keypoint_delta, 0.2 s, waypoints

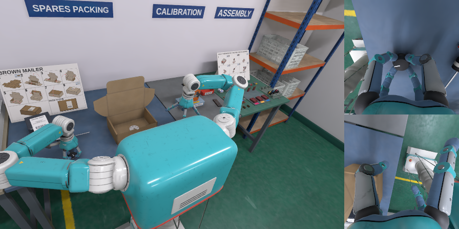R 157 684 860, -2 100 5, -5 5 -100, 71, tips 0 -42 123, 95 0 110, 0 42 123, -97 0 108. L -407 863 654, -1 100 1, -98 -1 22, 29, tips 0 19 123, 20 0 123, 0 -23 123, -22 0 123. Base. Camera 1663, 9 63 78, 99 -14 0

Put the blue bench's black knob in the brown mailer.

R500500500500500505500500496t500500500i502500498m500499500r500500500 L501473502515501496486501503t500487494i479500489m500519491r521500489 B500500500
